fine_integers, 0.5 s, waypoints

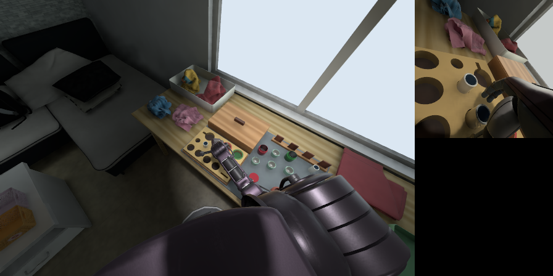R 448 -191 811, 1 1 -100, 94 -35 1, 66, tips 12 0 105, 20 79 105, 5 79 105, -8 34 55, -18 33 49. Base. Head -21 57. Camera 115 -26 1510, 50 -19 -84, -35 -94 0
44807,-19058,81051,-25777,-17901,-257,6632,1217,-9,10457,1958,7885,10487,487,7880,10494,-801,3359,5451,-1793,3309,4888,0,0,0,-3594,10013

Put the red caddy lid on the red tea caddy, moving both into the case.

43330,-20201,82824,-25855,-17796,120,6699,1219,-74,10459,1948,7949,10483,482,7900,10494,-803,3369,5511,-1745,3288,4972,1,-1,0,-3569,10010
